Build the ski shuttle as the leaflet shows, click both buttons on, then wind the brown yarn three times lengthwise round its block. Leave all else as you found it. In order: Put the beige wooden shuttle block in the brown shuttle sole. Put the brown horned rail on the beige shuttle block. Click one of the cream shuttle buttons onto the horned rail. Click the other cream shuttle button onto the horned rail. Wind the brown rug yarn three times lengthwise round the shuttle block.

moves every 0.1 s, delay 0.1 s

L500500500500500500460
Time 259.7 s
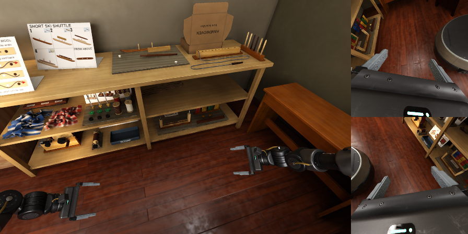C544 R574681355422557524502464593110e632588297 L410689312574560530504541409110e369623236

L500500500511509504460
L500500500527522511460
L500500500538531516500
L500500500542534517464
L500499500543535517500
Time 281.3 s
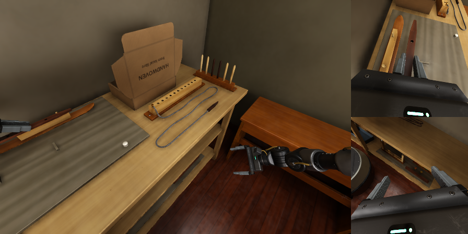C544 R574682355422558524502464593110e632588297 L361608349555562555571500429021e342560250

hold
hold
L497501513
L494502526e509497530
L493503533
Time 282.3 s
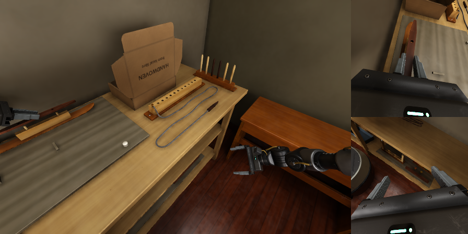C544 R574681355422558524502464593110e632588297 L356610369555562556571500430021e352557275

L500507500
L499507498
L499507500
L500507501
L501508500
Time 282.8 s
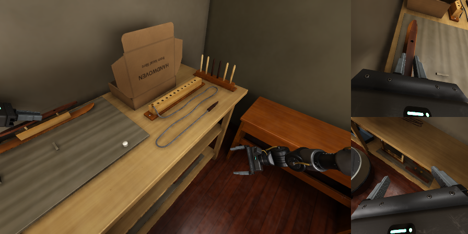C544 R574681355422557524502464593110e632588297 L356614369555562556571500430021e353559276

L500509499
L500509500
L500508500
hold
hold
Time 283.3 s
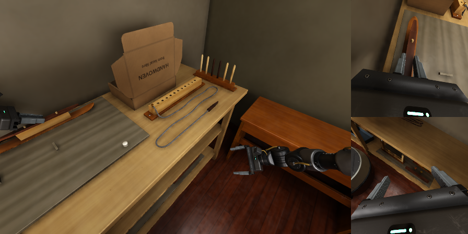C544 R574681355422557524502464593110e632588297 L356618369555562556572500430021e353562276

L500500500
hold
hold
L500500500500500500514
hold
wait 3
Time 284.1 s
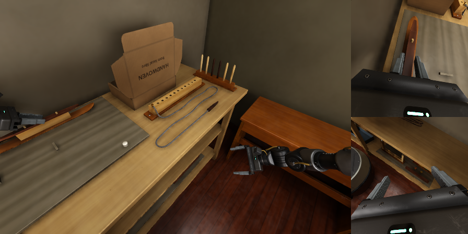C544 R574681355422557524502464593110e632588297 L356618369555562556572500430035e353562276

hold
L506491498500500500513
L515475494500501500500
L528471488500502501500
L543483483500502501500
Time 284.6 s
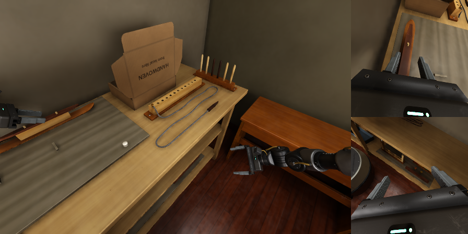C544 R574681355422557524502464593110e632588297 L362611367555562555571500429048e349560269

L552497479499503500500
L553502479500503500500
L554504479500503500500
L554504478500503500500
L555503478499504500500
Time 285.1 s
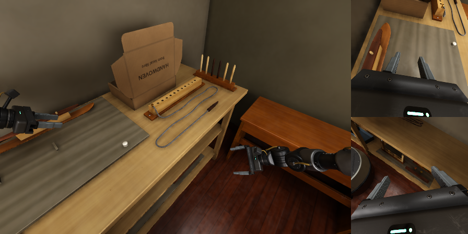C544 R574681355422557524502464593110e632588297 L389611356557563553568501426048e344563257

L554503479499504500500
L555503479
L555504478499503500500
L554503479500504500500
L553503480500504500500
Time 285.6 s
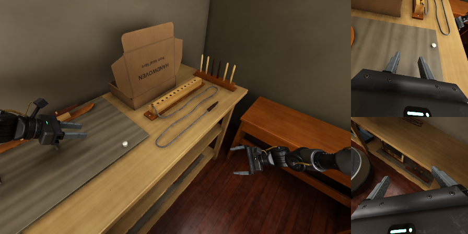C544 R574681355422557524502464593110e632588297 L417613345559564549563500423048e345566257

L554503479499503500500e506504516
L554503479499503500500
L542502483
L521501491500502500500
hold
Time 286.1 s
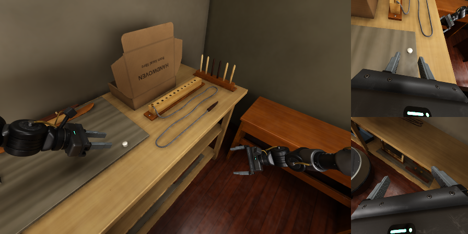C544 R574682355422557524502464593110e632588297 L439614337561565546560500420048e348569265

hold
L500500500500500500500
hold
L506507504500500500494
L515518512
